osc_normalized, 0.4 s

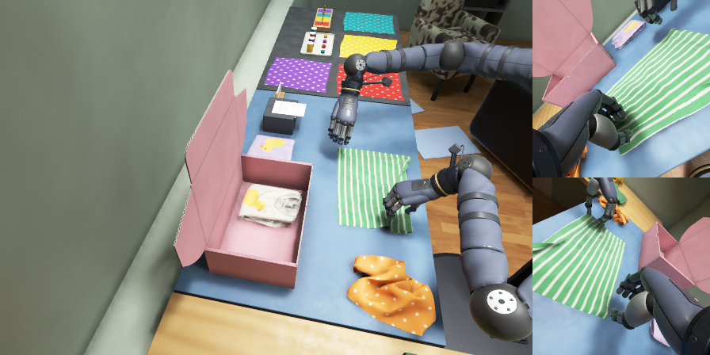R 601 -225 874, 0 0 -100, 9 100 0, 29, tips 15 24 124, 21 69 125, 4 69 125, -12 69 121, -28 71 109. L 435 24 848, 0 0 -100, -100 7 0, 26, tips 15 -27 124, 21 -68 125, 4 -68 125, -12 -68 121, -28 -71 109. Base. Camera 688 649 1588, 14 -66 -73, -98 -19 -1

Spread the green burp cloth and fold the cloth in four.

[0.000, 0.000, 0.000, 0.000, 0.000, 0.000, 0.38, 0.000, 0.000, 0.000, 0.000, 0.000, 0.000, 0.000, 0.000, 0.000, 0.000, 0.000, 0.000, 0.000, 0.000, 0.000, 0.044, -0.066, 0.008, 0.000, 0.000, 0.000, 0.47, -0.003, 0.039, 0.014, 0.000, -0.012, 0.007, 0.000, -0.012, 0.008, 0.000, 0.000, 0.000, 0.000, 0.000, 0.000, 0.000, 0.000, 0.000]
